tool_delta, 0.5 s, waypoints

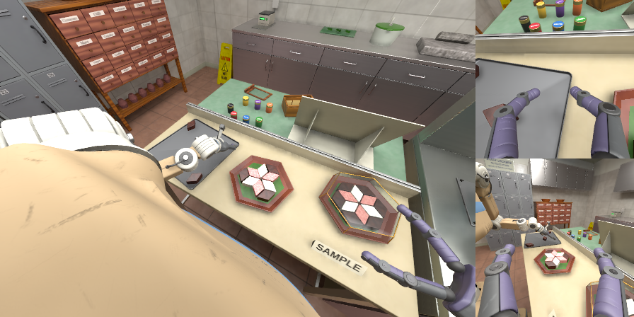R 295 332 74, -59 7 81, 81 2 59, 126, tips 0 -74 146, 0 74 147. L -58 557 528, 23 66 72, 93 7 -37, 49, tips 0 34 146, 0 -32 147. Base. Head 44 52. Camera 631, 0 79 61, 100 0 0

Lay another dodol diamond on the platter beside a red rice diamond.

R500500501500500500500 L524318552525500471499i500500500 B500500500
